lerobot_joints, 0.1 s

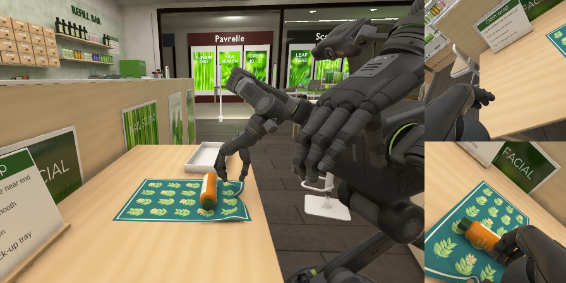R joints 133 18 -103 117 -103 88 -67, 474 -18 68, 0 0 -100, 97 -24 0, 33, tips 15 23 124, 21 70 125, 3 71 126, -13 71 122, -27 73 109. L joints 148 75 -87 116 96 -97 41, 429 340 239, 0 0 -100, -100 0 0, 96, tips 15 12 123, 21 -106 124, 4 -106 125, -13 -107 122, -28 -104 102. Torso joints 127. Base. Camera 649 594 350, -18 -95 -26, -98 19 -1
{"right_j1.pos": 133.0, "right_j2.pos": 17.7, "right_j3.pos": -103.1, "right_j4.pos": 117.2, "right_j5.pos": -102.6, "right_j6.pos": 88.1, "right_j7.pos": -67.0, "right_grip.pos": 34, "right_thumb_x.pos": 15.2, "right_thumb_y.pos": 22.8, "right_thumb_z.pos": 124.2, "right_index_x.pos": 21.2, "right_index_y.pos": 70.1, "right_index_z.pos": 125.4, "right_middle_x.pos": 3.5, "right_middle_y.pos": 70.8, "right_middle_z.pos": 125.8, "right_ring_x.pos": -12.6, "right_ring_y.pos": 70.7, "right_ring_z.pos": 121.7, "right_little_x.pos": -27.4, "right_little_y.pos": 72.7, "right_little_z.pos": 109.3, "left_j1.pos": 148.4, "left_j2.pos": 75.4, "left_j3.pos": -87.3, "left_j4.pos": 116.0, "left_j5.pos": 95.5, "left_j6.pos": -97.4, "left_j7.pos": 41.1, "left_grip.pos": 100, "left_thumb_x.pos": 15.0, "left_thumb_y.pos": 12.0, "left_thumb_z.pos": 123.1, "left_index_x.pos": 21.1, "left_index_y.pos": -105.7, "left_index_z.pos": 124.2, "left_middle_x.pos": 4.0, "left_middle_y.pos": -106.2, "left_middle_z.pos": 125.3, "left_ring_x.pos": -12.5, "left_ring_y.pos": -106.9, "left_ring_z.pos": 121.5, "left_little_x.pos": -28.1, "left_little_y.pos": -104.4, "left_little_z.pos": 102.2, "t1.pos": 126.6, "forward.pos": 0.0, "left.pos": 0.0, "turn_left.pos": 0.0}

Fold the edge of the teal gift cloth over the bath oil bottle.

{"right_j1.pos": 131.5, "right_j2.pos": 16.8, "right_j3.pos": -104.2, "right_j4.pos": 119.0, "right_j5.pos": -104.1, "right_j6.pos": 88.0, "right_j7.pos": -64.0, "right_grip.pos": 34, "right_thumb_x.pos": 15.3, "right_thumb_y.pos": 22.9, "right_thumb_z.pos": 124.3, "right_index_x.pos": 21.2, "right_index_y.pos": 70.7, "right_index_z.pos": 125.6, "right_middle_x.pos": 3.5, "right_middle_y.pos": 70.9, "right_middle_z.pos": 125.8, "right_ring_x.pos": -12.8, "right_ring_y.pos": 71.0, "right_ring_z.pos": 121.9, "right_little_x.pos": -27.2, "right_little_y.pos": 73.3, "right_little_z.pos": 109.0, "left_j1.pos": 148.3, "left_j2.pos": 75.4, "left_j3.pos": -87.4, "left_j4.pos": 116.0, "left_j5.pos": 95.5, "left_j6.pos": -97.4, "left_j7.pos": 41.1, "left_grip.pos": 100, "left_thumb_x.pos": 15.0, "left_thumb_y.pos": 12.0, "left_thumb_z.pos": 123.1, "left_index_x.pos": 21.1, "left_index_y.pos": -105.7, "left_index_z.pos": 124.2, "left_middle_x.pos": 4.0, "left_middle_y.pos": -106.2, "left_middle_z.pos": 125.3, "left_ring_x.pos": -12.5, "left_ring_y.pos": -106.9, "left_ring_z.pos": 121.5, "left_little_x.pos": -28.1, "left_little_y.pos": -104.4, "left_little_z.pos": 102.2, "t1.pos": 126.6, "forward.pos": 0.0, "left.pos": -0.1, "turn_left.pos": 0.0}
